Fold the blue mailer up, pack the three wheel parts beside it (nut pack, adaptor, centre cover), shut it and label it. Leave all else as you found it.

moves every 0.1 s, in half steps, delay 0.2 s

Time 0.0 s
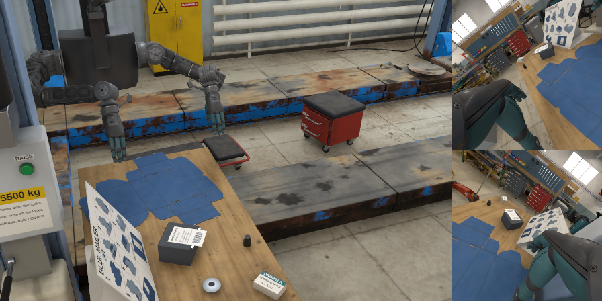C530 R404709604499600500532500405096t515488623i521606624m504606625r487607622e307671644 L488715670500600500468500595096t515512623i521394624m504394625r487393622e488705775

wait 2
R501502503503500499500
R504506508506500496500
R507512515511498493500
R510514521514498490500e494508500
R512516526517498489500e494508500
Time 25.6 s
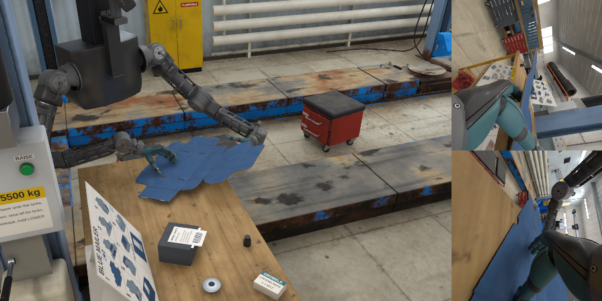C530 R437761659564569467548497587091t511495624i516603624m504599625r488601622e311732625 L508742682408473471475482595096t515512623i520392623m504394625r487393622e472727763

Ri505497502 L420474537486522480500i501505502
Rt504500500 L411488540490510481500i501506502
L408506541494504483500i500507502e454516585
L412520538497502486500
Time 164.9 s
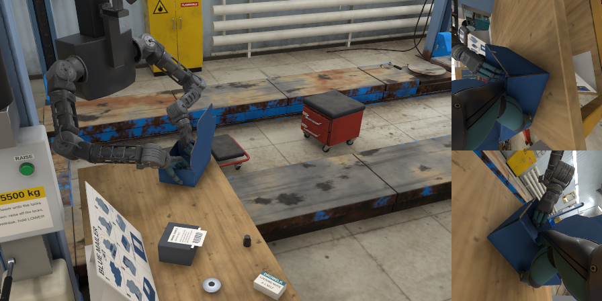C530 R457758629544590495526493596023t515533623i521571626m504570625r487568622e348718630 L472757685573568497527475593004t518457622i521437625m505439624r488443621e461721796

Rt501512496i500487497
Rt502513496i499486497m500493498
Rt502514495m500493498r501495498
Rt502515495i499485496m500492498
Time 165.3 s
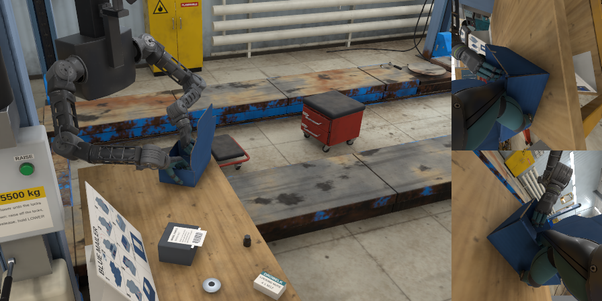C530 R457758629544590495526492596021t515533623i522570626m504569625r487567622e348718630 L472757685573568497527475593004t518457622i521437625m505439624r488443621e461721796

Rt502516494
Rt502517494i499485496
Rt502519493i499484496m500492497r500496499
hold
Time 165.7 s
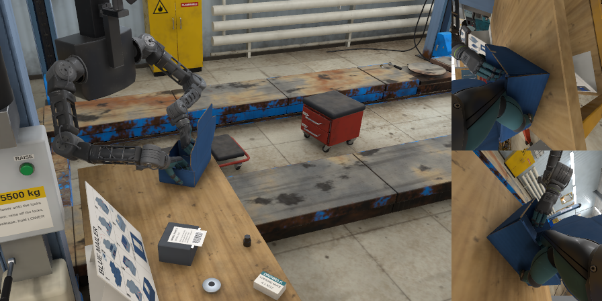C530 R457758629544590495526492596019t516534623i521569625m504568625r488566622e348718630 L472757685573568497527475593004t518457622i521437625m505439624r488443621e461721796

Rt502520492i500484495m500492497
Rt503521492m500492498r500496499
Rt503522491i499484495
Rt503523491m500492498r500496499
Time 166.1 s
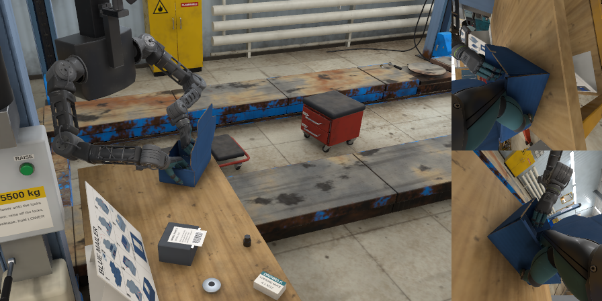C530 R457758629544589495526493596015t516536622i521566625m504566624r488565621e348718630 L472757685573568497527475593004t518457622i521437625m505439624r488443621e461721796

Rt503523489i499485495m501492497r501496499
Rt503524489i499486495r501496499
Rm501493498r500496499 Lt502474485
Rr500496499
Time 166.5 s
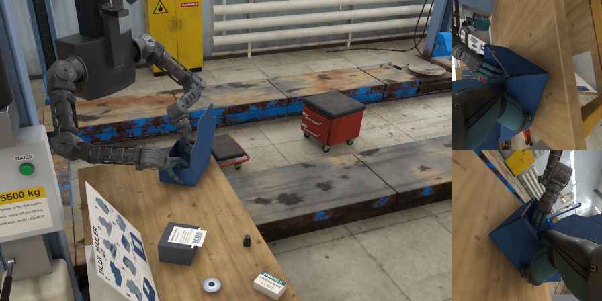C530 R457758628544589494527493596005t516540621i521560624m504561624r488562621e348718630 L472757685573568497527475593004t518457622i521437625m505439624r488443621e461721797

Ri500489496
R500502506503500499500t503522490i500488496
R500502506505500493500m500494498
R498502506504500489500t503523490r500496499
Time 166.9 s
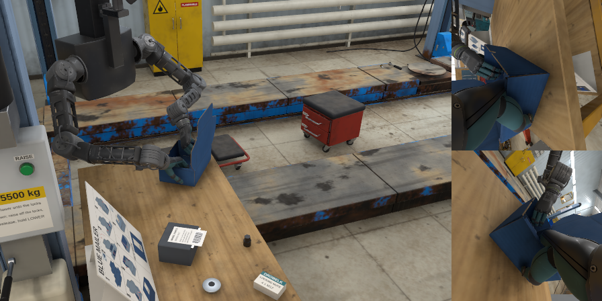C530 R457758628545589495527492596004t516540621i521559624m505560624r488562621e347718630 L472757685573568497527475593004t519457622i521437625m505439624r488443621e461721797

R498500506504500489500i499489496
R498500506504500489500
R497500508505500487500
R497502508504500489500m500493497r501494498
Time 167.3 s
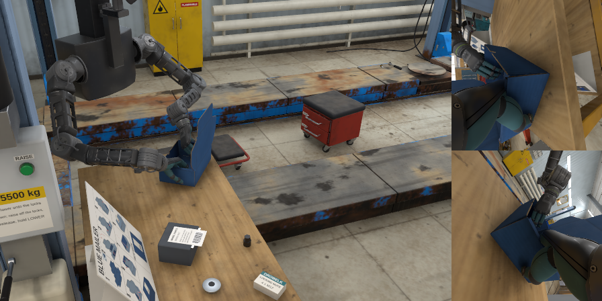C530 R457758628552586497526488596004t515541622i521559624m505561625r487562622e345720631 L472757685573568497527475593004t519457622i521437625m505439624r488443621e461721797

R500502506503500492500
Lr499500500
hold
hold
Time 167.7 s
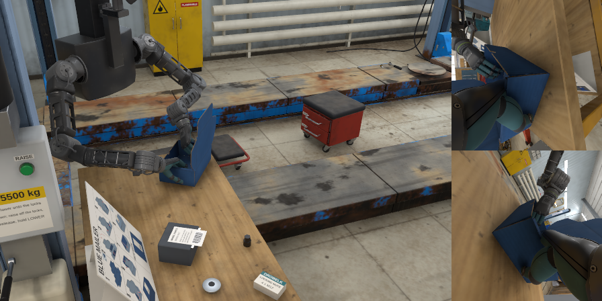C530 R457758628556583498526485596004t515540622i521559624m505561625r488562622e343722632 L472757685573568497527475593004t519457622i521437625m505439624r487443621e461721797

hold
Lr501503499
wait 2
R500502506487500495500t504520491i500491497m500494497 Lt501477488i499515495m500502500r500501500
R500502506471500492500t503516493i500494498m500495498r500495498 Lt500481490i499512496m500501500
R502504507466500490500t502512495i500495498m500496498 Lt499484492i499510497m500499500r500500501
R502506505466500490500t501510496i499496499m500497499r500497499 Lt499486494i499509498r500499500
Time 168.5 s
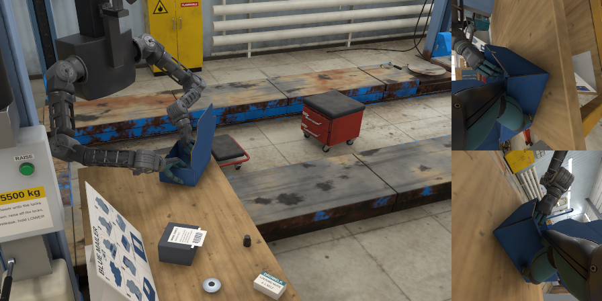C530 R457758628557581489525495597004t516540622i521559624m504560625r488561621e341722631 L472757685573568497527475593004t518458622i521437625m505439624r488443621e461721797

R501508504466500490500t500508497i499497499m500498499r500498500 Lt499488495i499508498m500498501
R499510504466500490500t500507497 Lt499490496i500507498r500499500
R499516504467498490500t499506498i500496499 L501518504503502492500t499490496i500506498m500501500r500501500
R499524504473498492500t499507498i500495499 L501526504505502487500t499491496
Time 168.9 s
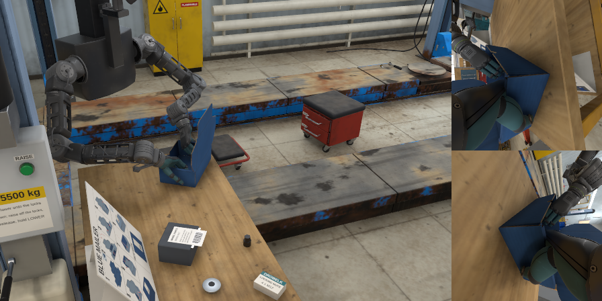C530 R458759628563572470525518595005t517540622i521561625m504560625r488559621e336722631 L472757685573569498527475593006t518459622i520437626m505438625r488443621e461721796

R497524503484498496500t499506499 Lt499491497i500505499m500501499r500501500
R497524503i500493498 Lt498494498i500507498r500499500
L499524508
R497522503499502496500t499505498 Li500506498
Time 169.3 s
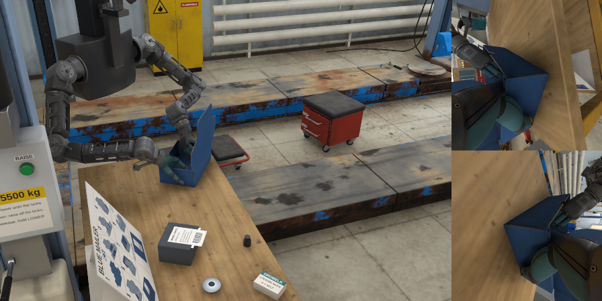C530 R458759628565567463523528593006t517540623i521562625m504560624r488559621e335721630 L472758685574567498527473592007t518460623i521438625m505439624r488443621e461721795

R497514501508504496500 L501516509495500496500
R496504501513504498500 L503508510489500500500t499493498r500501500
R497502501510504497500 L503506510492500499500
L502508507
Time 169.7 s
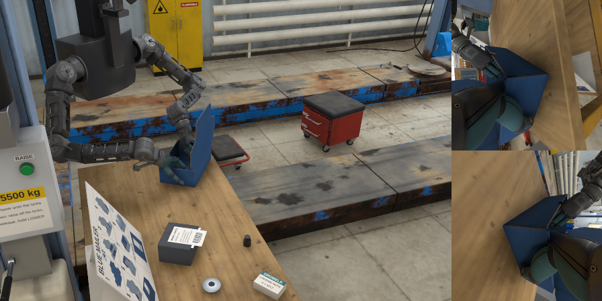C530 R458759628564569467524522594006t516539623i521561625m504560624r488559621e336722630 L472758685572569496528477593007t517461623i521439625m505439624r488442621e461722797

hold
Lr500499500
R500504494t500509497i499493498m500498500 L504508501t500490497i500507498
R499502474501502498500t501517493i499488496m500495498r500498500 L508506479499506497500t501482493i499512496m500503499r500500499
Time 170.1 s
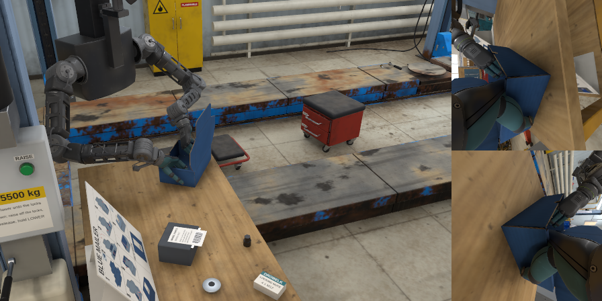C530 R458759629564569467526521594006t517539623i521561625m504560624r488559621e335722631 L472758685572569496527478594007t517461623i521439625m505439624r488443621e461722797

R499502451501506498500t502521491i499485495m500494498 L513506452499510497500t501478490i499514495m500504499r500502499
R498500435501506498500t502522490m500494497r500498499 L513506435499510497500t501477489i499516494m500505498r500503499
R498500435501506498500m500494498r500498499 L512506432499510497500r500502500
R499502440501508498500t501519492i500487495m500495498 L513506435499512497500
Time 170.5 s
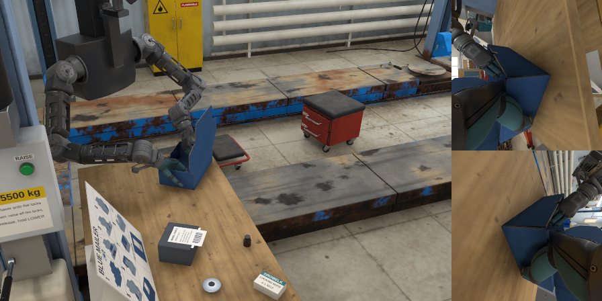C530 R458759620563569464530521593004t517540623i521560625m504559624r488557621e336721630 L475758676572569493530478593004t517460623i521439625m505441623r487444620e461721790

R500502441501508498500t500514495i500490497m500497499r500500501 L516506438499512497500
R501502439500508500500 L517506436499510497500m500503499r500502499
R497502437500508500500t501517493i499489496m500496498r500499500 L516506433497510497500
R497502439499508497500t501519491i499487495m500495498r500497499 L513506435496512499500
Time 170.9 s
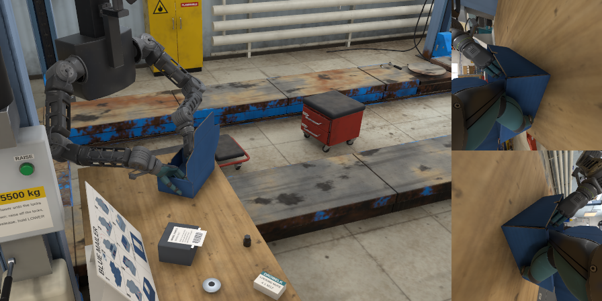C530 R458759607560570461536521591005t517540623i521560625m504559624r488557621e338719628 L478758662572569489536477590004t517460623i521439625m504441623r487444621e461719777

R498502442499508497500t501517492i499488495 L514506437498512499500
R500502441500506500500t501519491i499487495 L516506438499510497500
R500502442500506500500t501522490i499485495m501494498 L516506440499510497500
R499502463 L509506463
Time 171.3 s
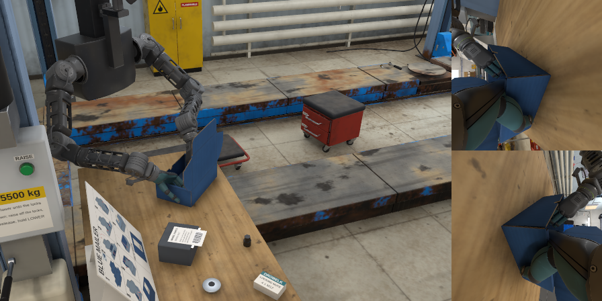C530 R457759594557570457541521589004t517540623i521560625m504558624r487556621e341717627 L481758647571569484542478588004t517460623i521440625m504441623r487445620e460716765

hold
R499502502501500498500i499485494 L501506504
L501506504
Rt501517493i499489496m500496498 L501506503498502499500t501483493i500512496m500502499
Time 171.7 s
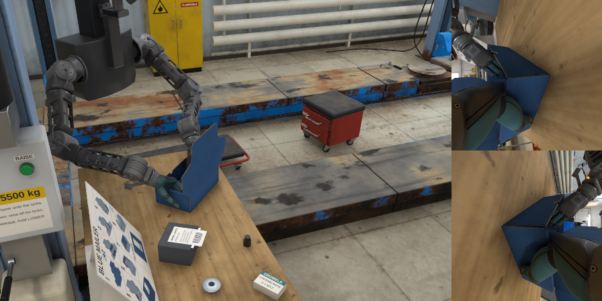C530 R457759589557569456543521588004t517540623i521560625m505558625r487556621e342716627 L482758642570569482544478587004t517459623i521439625m504441623r487445620e459714760

R500500500506500502500t500506498i500496499m500499499r500499500 L503504503498500506500t500494498i500504499m500501500r500501500
R502498501512502507500t500499500i501501500m500501500r500501500 L504502501497498514500t500501500i500499500m500499500r500499500
R504496501516502510500t500497500i501503500m500503500r500503500 L506500502497498520500t500503500i500497500m500497500r500497500
R504494501517502511500t500495500i500505500m500505500r500504500 L508498501499496521500t500504500i500495500m500495500r500496500
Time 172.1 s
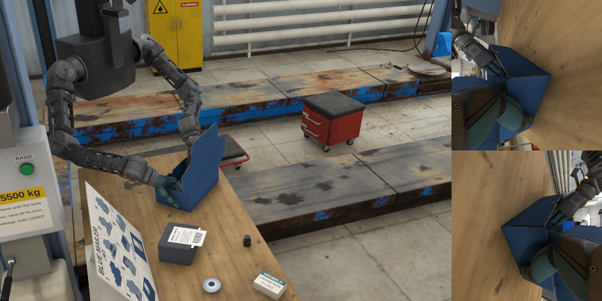C530 R457758589554573458543518588006t517539623i521561626m505559624r487556621e344715627 L482758642567572482544481588006t517461623i521439625m504441624r487444621e459714760

R504494499516502510500t499492500i500506500m500507500r500506500 L506496500499496521500r500496500
R503488499517502513500t499490501i500506500m500507501r500509500 L505488498498496523500t500508500i500495500m500494500r500492500
R503456499522502516500t499488501i500507500m500508501r500510500 L505456498499496527500t499512501i500494500m500493501r500490500
R503418497527502520500t499492501i500504500r500509500 L505418498498496533500t499510501i500497500m500495501r500491501e520464492
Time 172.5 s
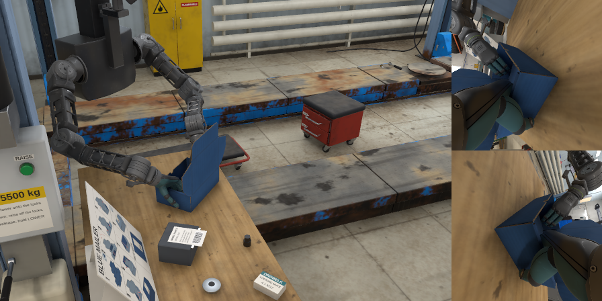C530 R457757590547582467544511589020t516531623i521567625m505566625r487563621e350712626 L483757642555582483544489589016t517465623i521434625m504435624r487439621e459712759

R505396493525502520500t499491500i500507500m499508500r500510501 L505398498499498532500t499512501i500493500m500492501r500489501e524456492
R504400495520500516500 L505400498499500525500
R500440500512500509500t500495500 L500440500501500515500t499506500i500495500m500495501
R497480501m500501500 L499480502t499503500
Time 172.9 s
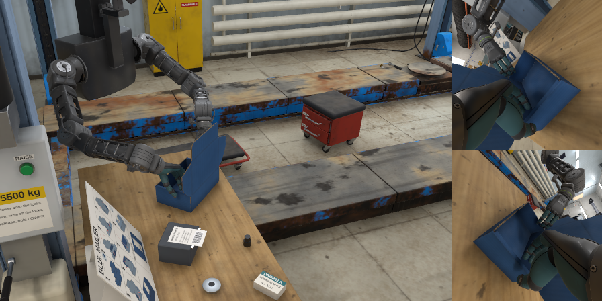C530 R458738589535592482544501590039t515520624i521574625m504575625r487575622e360700623 L483737641536592483544499590037t516479624i521426625m504427625r487426622e464704757

hold
hold
hold
hold
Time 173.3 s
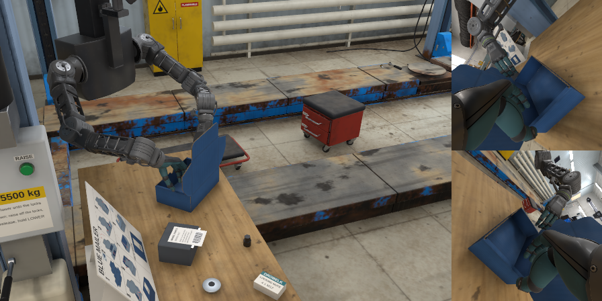C530 R457735589534593484544499590043t515518624i521576625m504576625r487576622e361699623 L483735642533593484544500590042t515482624i521425625m504425626r487424622e464703757

hold
R501502498
hold
hold
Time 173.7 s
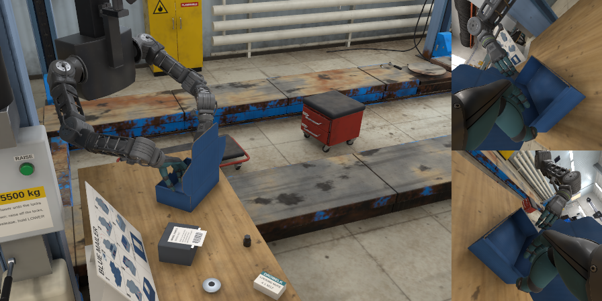C530 R457735589534593484544499590043t515518624i521576625m504576625r487576622e361699623 L483735642533593484544500590042t515482624i521425625m504425626r487424622e464703757

hold
R474504495505500515500
R452508487513500528500
R456510486515500529500
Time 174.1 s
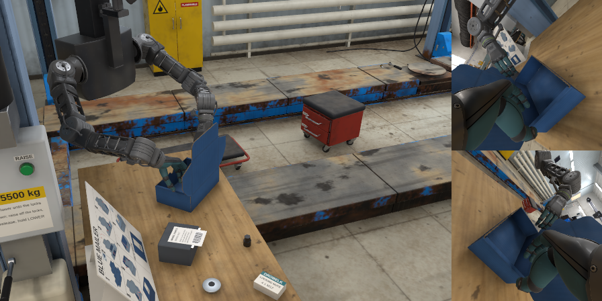C530 R455736589530594485544500590043t515518624i521576625m504576625r487576622e361698622 L483735642533593484544500590042t515482624i521425625m504425626r487424622e464703757

R476512491513500524500
R490516498507500515500
R497518501
R498520499
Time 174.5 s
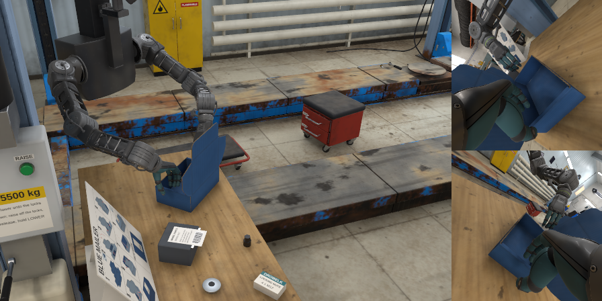C530 R448739587514599494544499590043t515518624i521576625m504576625r487576622e367692623 L483735642534593484544500590042t515482624i521425625m504425626r487424622e464703757

R499520497
R500512500
L500500500
hold
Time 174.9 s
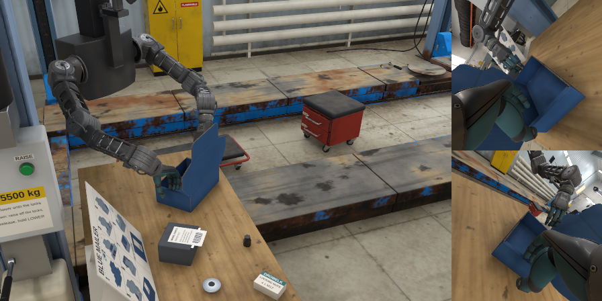C530 R448742587513599494544499590043t515518624i521576625m504576625r487576622e368693624 L483735641533593484544500590042t515482624i521425625m504425626r487424622e464703757

hold
R500510500
R500514500
R500516500
R499518502
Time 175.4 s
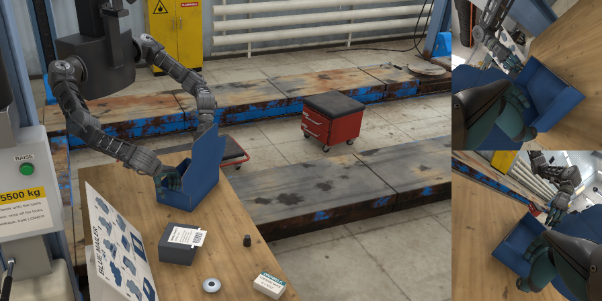C530 R448742587514599495544499590043t515518624i521575625m504576625r487576622e368693624 L483735641533593484544500590042t515482624i521425625m504425626r487424622e464703757

R497518501
R497518501
Ri500501501
hold
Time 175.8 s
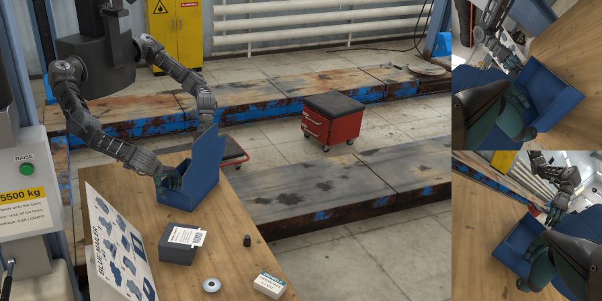C530 R448742587514599495544498590043t515518624i521575625m504576625r487576622e368693624 L483735641533593484544500590042t515482624i521425625m504425626r487424622e464703757

R497510501 L490498505
R492480504 L451484516
R485446507i500501501 L414472532t500501500i500499500m500499500
R459440513e433514473 L420478550501500503500
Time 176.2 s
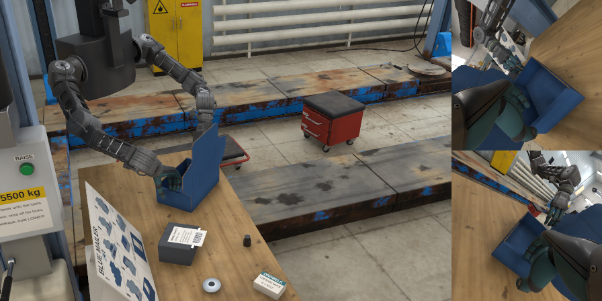C530 R448741587513599495544499590043t515518624i521576626m504576625r487576622e367693623 L479733643533593483544500590042t515482624i521425625m504425626r487424622e464704758

R432456522i500499500e402528471 L448494562502502505500r500499500
R427478543i500499499 L467510579505502510500t500501500
R441492568 L474524599508504514500t500501500i500499500m500499500r500498500
R463506589501500503500 L479530609508504514500
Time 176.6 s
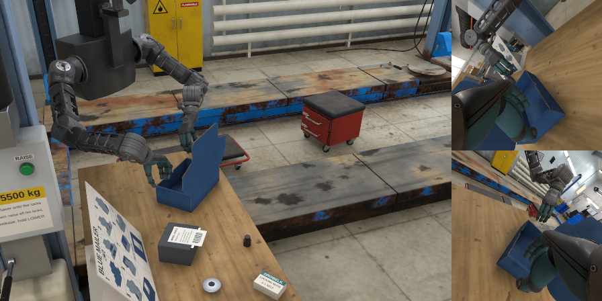C530 R436730592513599493544500590043t515518624i521575626m504576625r487576622e349698618 L465731656530594484545501589044t515483624i521424625m504424626r487423622e467709770

R481516604 L480528608507504515500t500501500
R491522607503498503500 L479526605509502516500t500501500i500499500m500499500
R491520605 L479526605510502514500
R492520604 L479526605508502514500t500502500i500499500m500499500r500499500
